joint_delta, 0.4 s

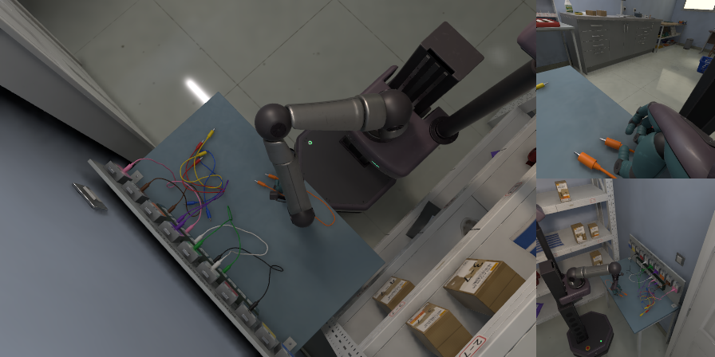R joints 33 77 47 108 96 -92 50, 390 -110 24, 24 -46 -86, -89 -46 0, 8, tips 17 30 106, 18 64 108, 6 43 74, -10 41 66, -21 39 60. Torso joints 746. Base. Camera 570 37 1497, -10 -11 -99, -74 68 0

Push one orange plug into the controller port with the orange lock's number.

R498530473466476519489501t500500500i500500501m500500500r500500500l500500500 B500500500
